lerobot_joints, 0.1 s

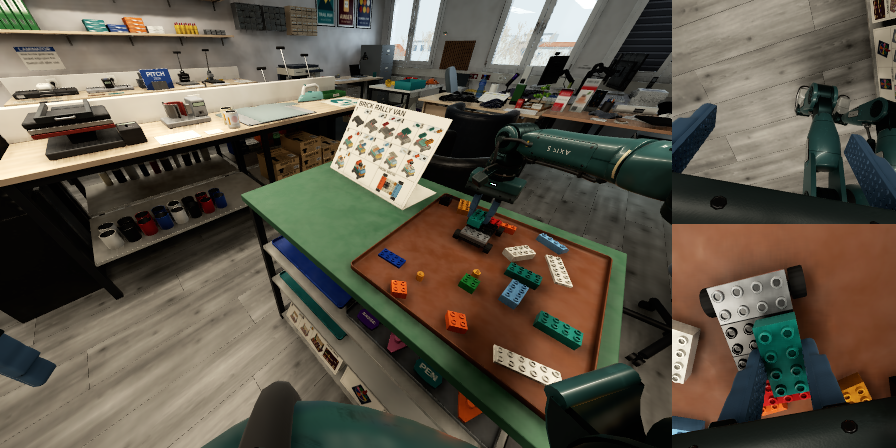R joints 106 59 -118 60 -75 83 57, 518 -512 928, -1 0 -100, 85 52 0, 30. L joints 135 89 -110 137 108 -106 50, 272 331 1023, 1 0 -100, 1 -100 0, 110. Torso joints 355. Base. Head -13 38. Camera 114 -19 1295, 77 -17 -62, -22 -98 0
{"right_j1.pos": 106.4, "right_j2.pos": 58.6, "right_j3.pos": -118.0, "right_j4.pos": 59.8, "right_j5.pos": -75.5, "right_j6.pos": 82.8, "right_j7.pos": 56.9, "right_grip.pos": 28, "left_j1.pos": 134.8, "left_j2.pos": 89.4, "left_j3.pos": -110.2, "left_j4.pos": 136.6, "left_j5.pos": 108.5, "left_j6.pos": -105.8, "left_j7.pos": 50.3, "left_grip.pos": 100, "t1.pos": 355.0, "forward.pos": 0.0, "left.pos": 0.0, "turn_left.pos": 0.0, "pan.pos": -12.5, "tilt.pos": 38.2}

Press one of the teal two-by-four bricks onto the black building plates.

{"right_j1.pos": 105.8, "right_j2.pos": 58.6, "right_j3.pos": -118.0, "right_j4.pos": 59.8, "right_j5.pos": -75.4, "right_j6.pos": 82.2, "right_j7.pos": 56.9, "right_grip.pos": 0, "left_j1.pos": 134.8, "left_j2.pos": 89.4, "left_j3.pos": -110.2, "left_j4.pos": 136.6, "left_j5.pos": 108.5, "left_j6.pos": -105.8, "left_j7.pos": 50.3, "left_grip.pos": 100, "t1.pos": 355.0, "forward.pos": 0.0, "left.pos": 0.0, "turn_left.pos": 0.0, "pan.pos": -12.5, "tilt.pos": 38.2}
